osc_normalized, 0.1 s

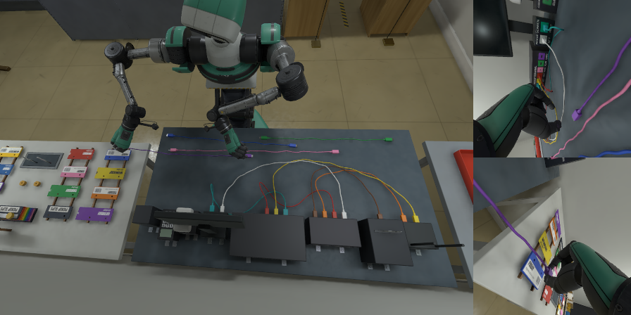R 487 -496 78, -1 -70 -71, 100 -1 0, 4, tips 15 33 124, 16 60 126, 6 45 63, -10 43 56, -22 42 51. L 487 108 68, -1 69 -72, -100 -2 0, 14, tips 15 -27 125, 15 -67 125, 6 -43 74, -10 -41 66, -21 -39 59. Base. Camera 908 173 939, -41 -11 -91, -8 99 -8

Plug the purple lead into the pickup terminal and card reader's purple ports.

[0.000, 0.000, 0.000, 0.000, 0.000, 0.000, 1.00, 0.000, 0.000, 0.000, 0.000, 0.000, 0.000, 0.000, 0.000, 0.000, 0.000, 0.000, 0.000, 0.000, 0.000, 0.000, 0.000, 0.000, 0.000, 0.000, 0.000, 0.000, 0.70, 0.000, 0.000, 0.000, 0.000, 0.000, 0.000, 0.000, 0.000, 0.000, 0.000, 0.000, 0.000, 0.000, 0.000, 0.000, 0.000, 0.000, 0.000]
